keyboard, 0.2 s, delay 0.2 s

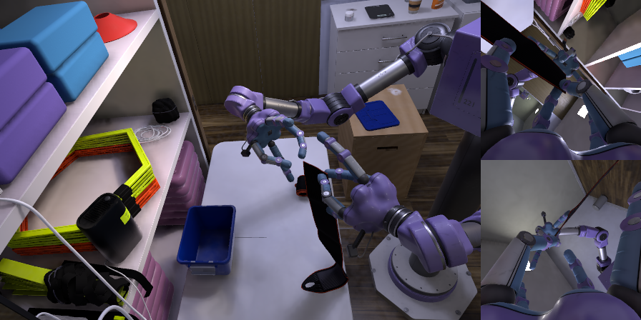R 54 629 634, 52 21 -83, 85 -13 51, 26, tips 0 -23 178, 145 0 159, 0 22 178, -144 0 159. L 123 595 521, -54 17 83, -84 0 -54, 0, tips 0 9 180, 115 0 177, 0 -9 180, -115 0 177. Camera 1140, -10 69 71, 99 15 0

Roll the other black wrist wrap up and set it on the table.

R> d1 r6 s4 index 1 0 -1
